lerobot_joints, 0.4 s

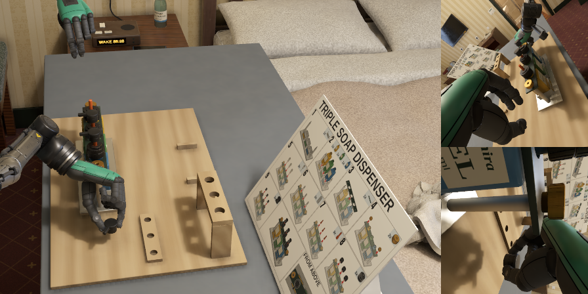R joints 120 44 -115 125 44 -95 63, 512 -205 58, 10 -64 -76, 99 12 3, 9, tips 15 30 124, 16 61 126, 7 45 66, -10 42 58, -22 41 53. L joints 111 83 -82 100 139 -75 -63, 473 282 203, 12 -27 -95, -16 94 -29, 20, tips 15 -29 124, 24 -64 126, 6 -64 126, -10 -40 66, -22 -39 60. Torso joints 167. Base. Camera 483 -1174 902, 20 80 -56, 98 -22 4
{"right_j1.pos": 120.5, "right_j2.pos": 44.0, "right_j3.pos": -115.4, "right_j4.pos": 125.3, "right_j5.pos": 43.8, "right_j6.pos": -95.3, "right_j7.pos": 63.3, "right_grip.pos": 9, "right_thumb_x.pos": 15.0, "right_thumb_y.pos": 29.5, "right_thumb_z.pos": 124.1, "right_index_x.pos": 15.7, "right_index_y.pos": 61.5, "right_index_z.pos": 125.8, "right_middle_x.pos": 6.6, "right_middle_y.pos": 44.6, "right_middle_z.pos": 65.6, "right_ring_x.pos": -9.9, "right_ring_y.pos": 42.3, "right_ring_z.pos": 58.3, "right_little_x.pos": -21.5, "right_little_y.pos": 41.1, "right_little_z.pos": 52.8, "left_j1.pos": 111.2, "left_j2.pos": 82.8, "left_j3.pos": -82.0, "left_j4.pos": 100.4, "left_j5.pos": 139.2, "left_j6.pos": -75.3, "left_j7.pos": -62.6, "left_grip.pos": 21, "left_thumb_x.pos": 14.6, "left_thumb_y.pos": -29.0, "left_thumb_z.pos": 124.2, "left_index_x.pos": 23.7, "left_index_y.pos": -64.5, "left_index_z.pos": 125.9, "left_middle_x.pos": 6.1, "left_middle_y.pos": -64.3, "left_middle_z.pos": 125.6, "left_ring_x.pos": -9.9, "left_ring_y.pos": -40.1, "left_ring_z.pos": 66.2, "left_little_x.pos": -21.6, "left_little_y.pos": -38.7, "left_little_z.pos": 59.7, "t1.pos": 167.0, "forward.pos": 0.0, "left.pos": 0.0, "turn_left.pos": 0.0}

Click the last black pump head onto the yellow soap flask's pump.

{"right_j1.pos": 116.1, "right_j2.pos": 41.7, "right_j3.pos": -115.6, "right_j4.pos": 123.6, "right_j5.pos": 46.4, "right_j6.pos": -103.4, "right_j7.pos": 73.1, "right_grip.pos": 0, "right_thumb_x.pos": 15.8, "right_thumb_y.pos": 37.1, "right_thumb_z.pos": 122.4, "right_index_x.pos": 16.7, "right_index_y.pos": 53.8, "right_index_z.pos": 123.8, "right_middle_x.pos": 6.6, "right_middle_y.pos": 44.8, "right_middle_z.pos": 65.4, "right_ring_x.pos": -9.9, "right_ring_y.pos": 42.3, "right_ring_z.pos": 57.1, "right_little_x.pos": -21.2, "right_little_y.pos": 41.1, "right_little_z.pos": 52.5, "left_j1.pos": 111.2, "left_j2.pos": 82.8, "left_j3.pos": -82.1, "left_j4.pos": 100.4, "left_j5.pos": 139.2, "left_j6.pos": -75.3, "left_j7.pos": -62.7, "left_grip.pos": 22, "left_thumb_x.pos": 14.4, "left_thumb_y.pos": -28.6, "left_thumb_z.pos": 124.9, "left_index_x.pos": 23.7, "left_index_y.pos": -64.4, "left_index_z.pos": 125.9, "left_middle_x.pos": 6.1, "left_middle_y.pos": -64.2, "left_middle_z.pos": 125.6, "left_ring_x.pos": -10.0, "left_ring_y.pos": -40.1, "left_ring_z.pos": 66.3, "left_little_x.pos": -20.6, "left_little_y.pos": -38.6, "left_little_z.pos": 59.4, "t1.pos": 167.2, "forward.pos": 0.0, "left.pos": 0.2, "turn_left.pos": 0.0}
